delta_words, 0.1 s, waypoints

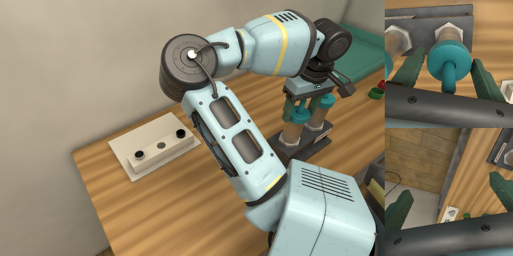R 533 243 373, 0 100 0, -91 0 42, 110. L 269 457 491, 0 100 1, -95 0 -31, 66. Base. Camera 643, -3 71 70, 100 4 0

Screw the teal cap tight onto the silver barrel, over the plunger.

R right 0 L right 0 tipaway 0 close 15 B500500500
